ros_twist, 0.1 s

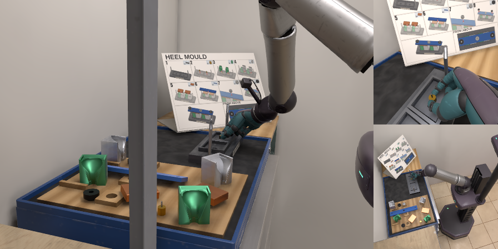R 509 -328 38, 64 19 -74, 28 -96 0, 3, tips 16 35 123, 16 60 125, 7 45 63, -10 42 56, -22 42 51. Base. Camera 253 762 357, 32 -91 -25, -94 -34 3

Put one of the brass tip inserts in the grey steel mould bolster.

twist: {linear: {x: 0.000, y: 0.000, z: 0.000}, angular: {x: 0.00, y: 0.00, z: 0.00}}
gripper: {position: 0.000}
thumb: {thumb_x: -0.004, thumb_y: -0.021, thumb_z: 0.016}
index: {index_x: -0.005, index_y: 0.022, index_z: 0.008}
middle: {middle_x: 0.000, middle_y: 0.000, middle_z: 0.000}
ring: {ring_x: 0.000, ring_y: 0.000, ring_z: 0.000}
little: {little_x: 0.000, little_y: 0.000, little_z: 0.000}
cmd_vel: {linear: {x: 0.000, y: 0.000}, angular: {z: 0.00}}
